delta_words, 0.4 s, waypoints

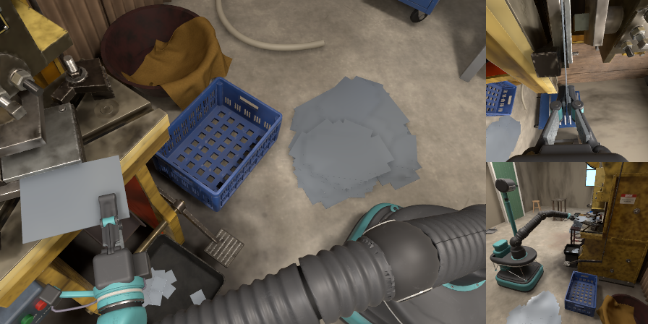R -188 587 226, -26 -2 97, 4 -100 -1, 1. Camera 1332, 4 89 46, 100 -4 0

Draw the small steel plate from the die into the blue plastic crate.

R right 31 up 3 away 6 tipright 1 close 1
